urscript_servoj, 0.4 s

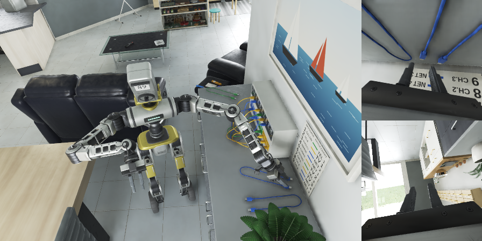R joints 98 48 -82 121 44 -82 75, 536 -161 1203, 87 0 -49, 0 100 0, 30. L joints 94 50 -121 52 65 -47 73, 619 583 993, 45 54 -71, -77 64 0, 38. Torso joints 472. Base. Camera 1159 -44 2114, -73 14 -67, 28 96 -10
servoj([1.7091, 0.8331, -1.4341, 2.1190, 0.7602, -1.4251, 1.3015]) # right
rq_move(186) # right
servoj([1.6454, 0.8791, -2.1047, 0.9079, 1.1286, -0.8221, 1.2670]) # left
rq_move(168) # left
set_torso([0.472])
set_base([0.000, 0.000, 0.0000])

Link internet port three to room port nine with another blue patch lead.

servoj([1.7088, 0.8328, -1.4343, 2.1180, 0.7600, -1.4245, 1.3012]) # right
servoj([1.5492, 0.8408, -2.0905, 0.8255, 1.1181, -0.7438, 1.2870]) # left
set_base([0.000, 0.000, 0.0004])
